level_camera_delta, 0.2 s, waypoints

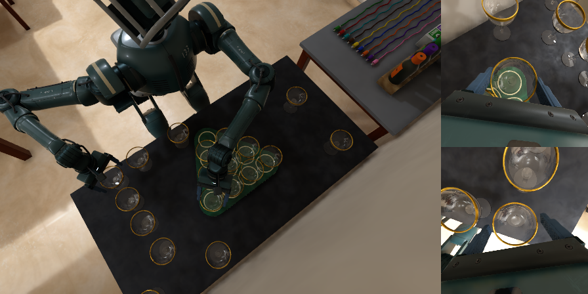R -411 935 206, 23 97 -10, -39 0 -92, 104. L -25 920 118, -14 82 -56, -97 0 23, 85. Base. Camera 1044, 1 94 33, 100 -1 0

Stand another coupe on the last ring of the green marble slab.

R500506500500501499478 L500508500499499501497 B499500500
